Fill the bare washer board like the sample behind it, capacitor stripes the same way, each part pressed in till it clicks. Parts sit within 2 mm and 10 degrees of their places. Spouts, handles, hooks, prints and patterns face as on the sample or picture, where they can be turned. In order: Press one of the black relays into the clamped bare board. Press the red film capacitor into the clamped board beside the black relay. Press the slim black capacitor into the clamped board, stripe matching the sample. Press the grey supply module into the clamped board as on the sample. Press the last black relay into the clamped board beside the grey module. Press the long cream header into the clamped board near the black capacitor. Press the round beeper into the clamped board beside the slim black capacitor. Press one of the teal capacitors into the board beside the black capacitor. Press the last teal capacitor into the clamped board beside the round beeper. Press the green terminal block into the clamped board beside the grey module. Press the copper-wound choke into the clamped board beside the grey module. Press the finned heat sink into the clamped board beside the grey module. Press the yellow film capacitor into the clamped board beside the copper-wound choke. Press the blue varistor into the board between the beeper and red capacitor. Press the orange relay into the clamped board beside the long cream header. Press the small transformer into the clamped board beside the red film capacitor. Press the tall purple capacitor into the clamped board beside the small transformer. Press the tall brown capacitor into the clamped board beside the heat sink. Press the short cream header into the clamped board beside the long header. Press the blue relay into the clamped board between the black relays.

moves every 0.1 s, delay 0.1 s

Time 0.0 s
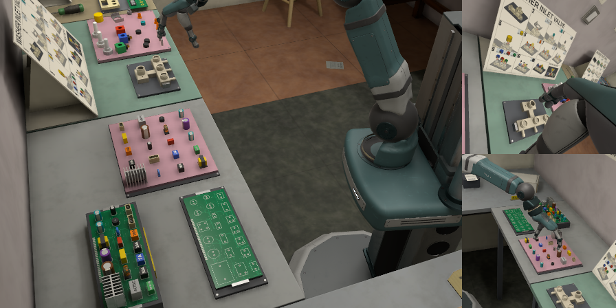C542 R461675560500600501414500550096t515488623i521606624m504606625e564611504

hold
Rm500498500
Ri498500500m500481499
Ri496500500m500456485
Ri495500500m501446462
Rm502460457
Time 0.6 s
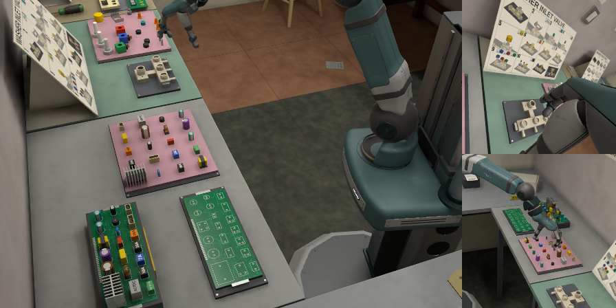C542 R461675560500600501414500550080t515488623i517606624m504560608e564611504

Ri498500500m502483470
Rm501496488
Rm500499494
Rm500500495
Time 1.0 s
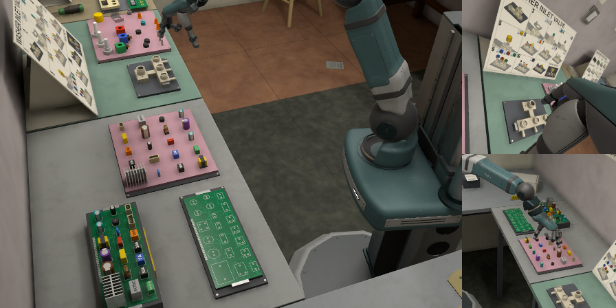C542 R461675560500600501414500550072t515488623i516605624m506544579e564611504

R500497500
R500490500e500491500
R500482500e500482500
R500477500e500478500
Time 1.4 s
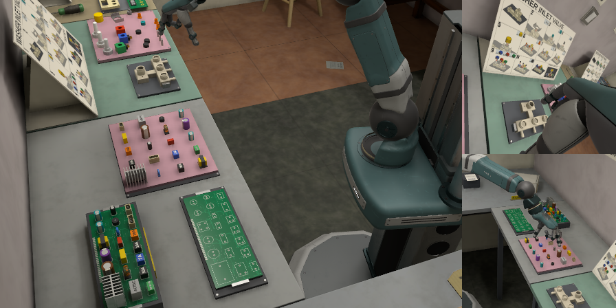C542 R461670560500600501414500550072t515488623i516606624m506543574e564608503

R500477500e500479500
R500480500e500479500
R500487500e499482500
hold
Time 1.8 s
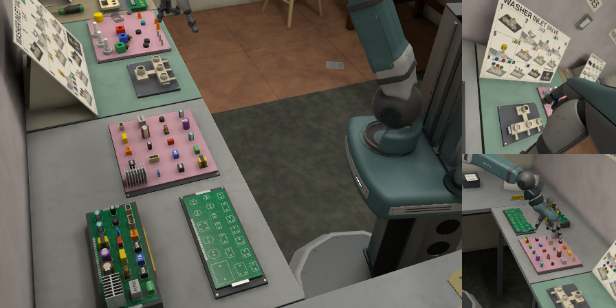C542 R461662560500600501414500550072t515488623i516606624m506543574e564601503

hold
hold
hold
hold
R509500506501500499500t500509502i500491502
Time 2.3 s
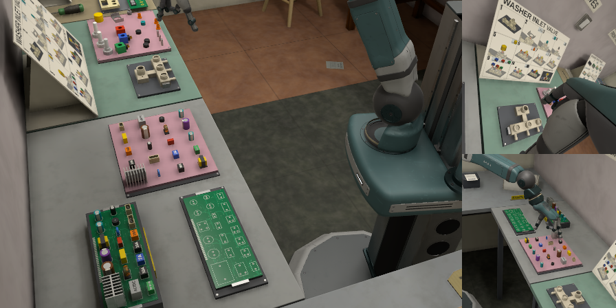C542 R461662560500600501414500550072t515488623i516606624m506543574e563599504

R519499513502500498500t500512501i500489501
R534498522503501497500t500513501i500486501
R545498529504501496500t500511500i500489500
R554499533504502495500t500511500i500488500
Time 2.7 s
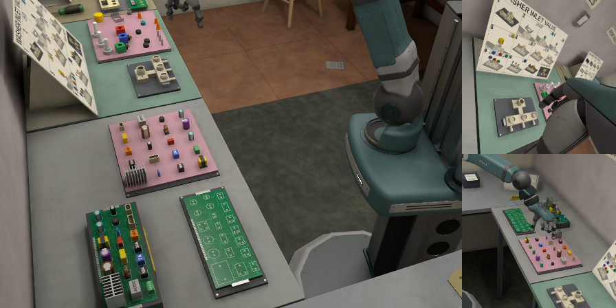C542 R469662565503600503414501551054t515500625i516593625m506543574e568597503

R557498535504502494500t500511500i500489500
R560498533505501493500t500510500i500489500
R562499531504501493500t500510500i500488500
R564499528504502493500t500509500i500495500
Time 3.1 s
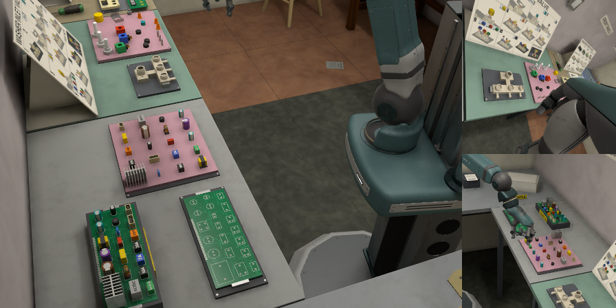C542 R493661579511599510415504553033t515513625i516579626m506543574e577593502

R566499525504502493500t500508500i500495500
R567499521503502492500t501510498i501486497m500500499
R569499518503502492500t500503500i499498500m500500501
R570500514503501492500t501516496i501485496m500500499
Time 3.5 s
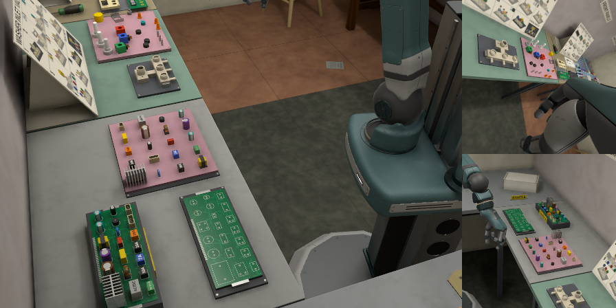C542 R520661589521597515418509556017t515524624i516568625m506543574e586591498

R570501510502501492500t499498501i499505501m500500501
R570501506501502491500
R571501503501502491500i499509502
R571501498501501491500t500497500
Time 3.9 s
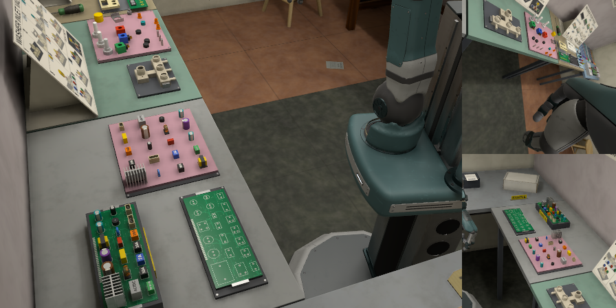C542 R549661593532593517420517558013t515527624i515566625m506543574e594589492

R571501493501501491500
R571502489500502491500
R570503485499502491500
R566503482499501491500
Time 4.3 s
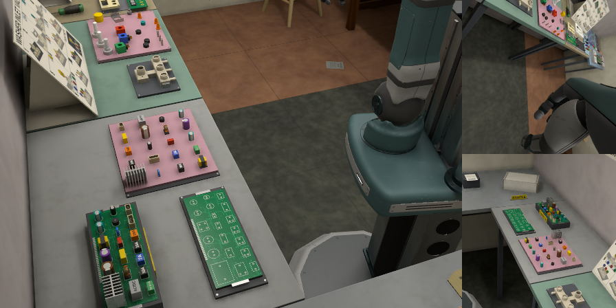C542 R578662591544588518424525560017t515524624i515569626m506543575e597589482

R560503481499501492500
R548502484499502494500
R534501489498502496500
R519501495
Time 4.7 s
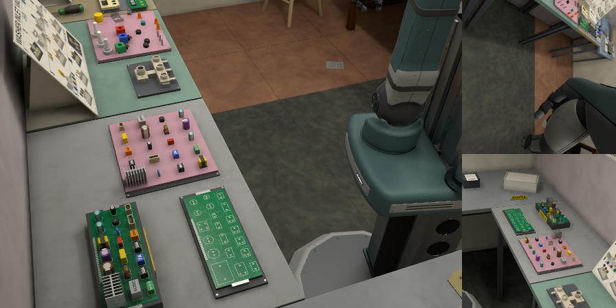C542 R604663582554583515429535561017t515524624i515569626m506543575e597590473

R508500499500500499500
hold
hold
hold
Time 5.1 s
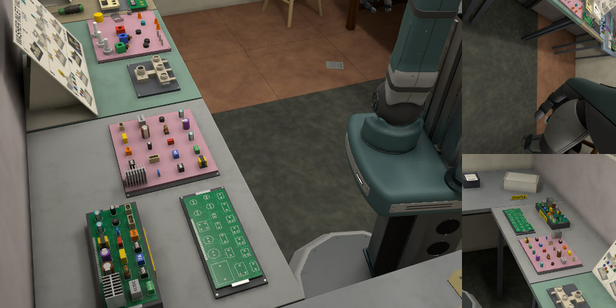C542 R607663582555582515430536561017t515524624i515569626m506543575e597590472

hold
B501500504
B504500514
B509500530
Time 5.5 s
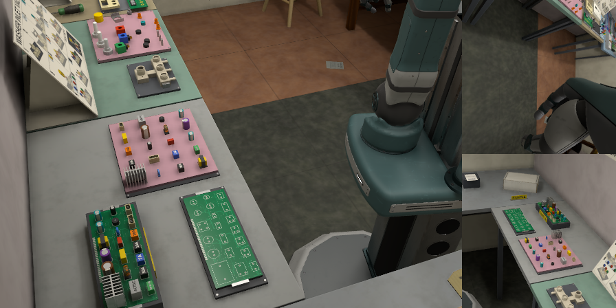C542 R606663582555582515429536561017t515524624i515569626m506543575e597590472

R499500500 B513501545
B516501557
B519501565
R499500500 B520501570
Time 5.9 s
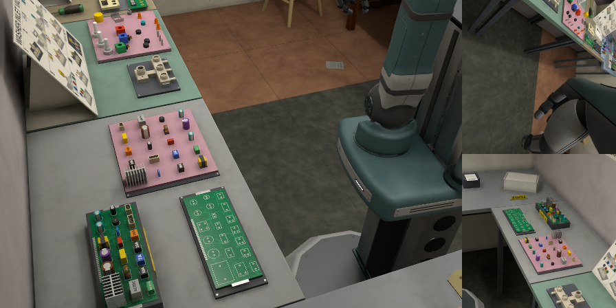C542 R586663579552582523421536550017t515524624i515569626m506543575e593590470

B521501571
B520501568
B518501562
B515501553
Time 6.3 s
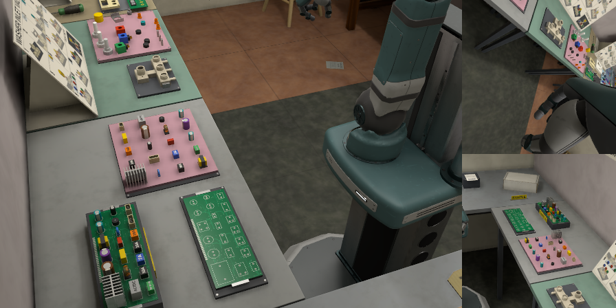C542 R558663570546582533413536533017t515524624i515569626m506543575e588590465

R501500500 B511501539
B507500524
R501500500 B503500510
R501500501 B500500505
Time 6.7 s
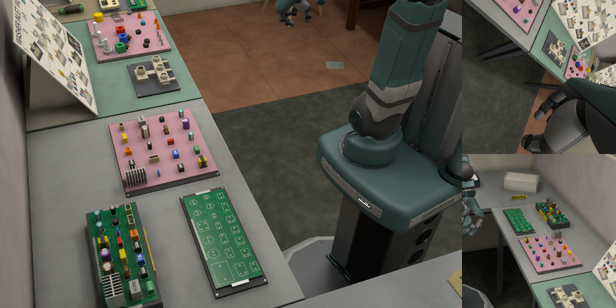C542 R545663563543582538410536523017t515524624i515569626m506543575e586590461

B499500510
B500500519
R499500499 B500500528
B500500535
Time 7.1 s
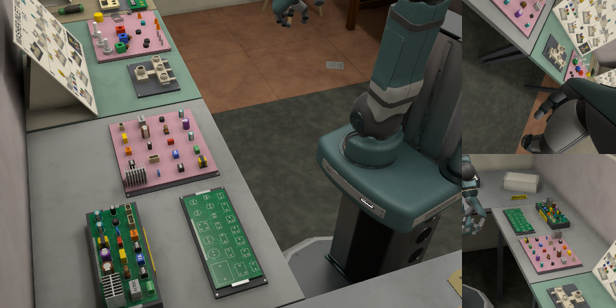C542 R542663561541582539409536520017t515524624i515569626m506543575e586590461

B500500542
B500500548
B500500555
B500500561
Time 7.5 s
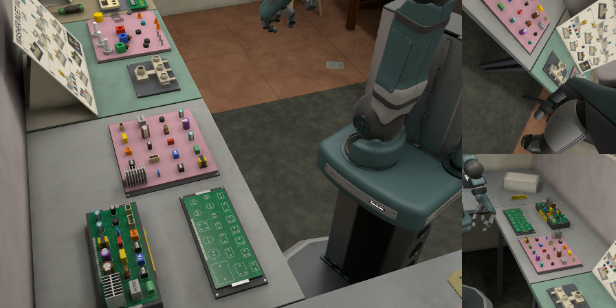C542 R532663554536582545407536508017t515524624i515569626m506543575e589590460

B500500566
B500500570
B500500574
B500500578
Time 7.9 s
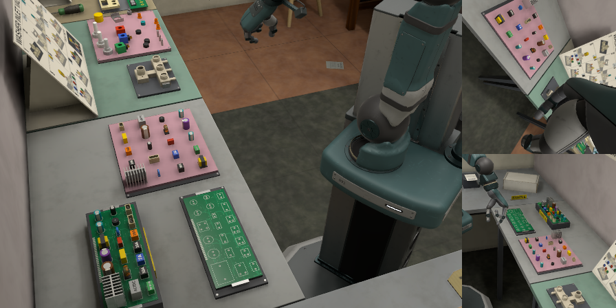C542 R518663540526582551407536489017t515524624i515569626m506543575e592590459

R499500499 B500500580
B500500582
B500500583
R500500500 B500500585
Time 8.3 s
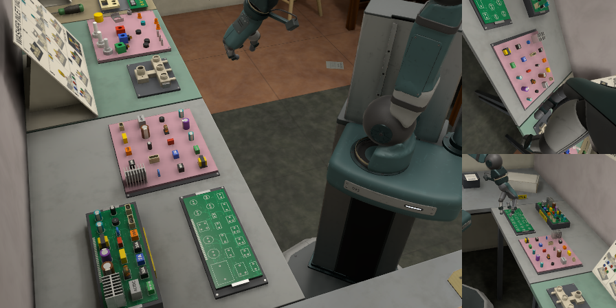C542 R506663519513582555413536467017t515524624i515569626m506543575e597590460

B500500584
B500500583
B500500581
B500500579
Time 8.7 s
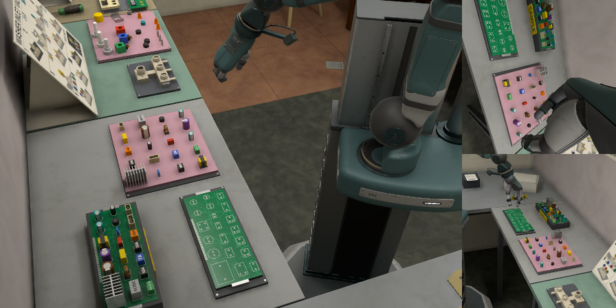C542 R498663496498582557424536446017t515524624i515569626m506543575e602590461

B500500575
B500500571
B500500567
R500500500 B500500562
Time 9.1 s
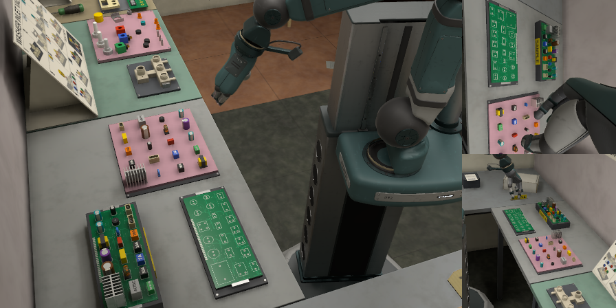C542 R497663474486582555438536430017t515524624i515569626m506543575e606590463

B500500557
B500500551
B500500544
R500500500 B500500536
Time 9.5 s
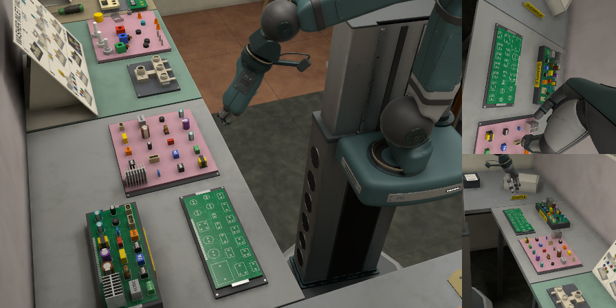C542 R500663457476582552452536420017t515524624i515569626m506543575e609590466

B500500529
B500500522
B500500514
R500500501 B500500506
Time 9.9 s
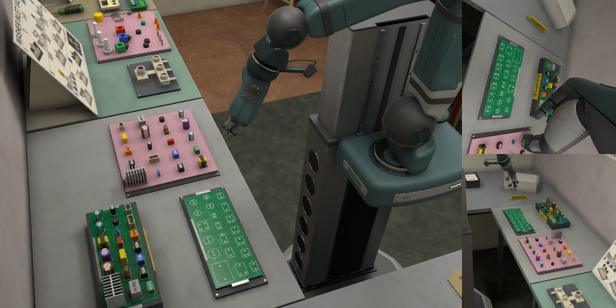C542 R501663451473582550457536417017t515524624i515569626m506543575e610590467

hold
hold
R498506499499503497500
R495514497498507493500
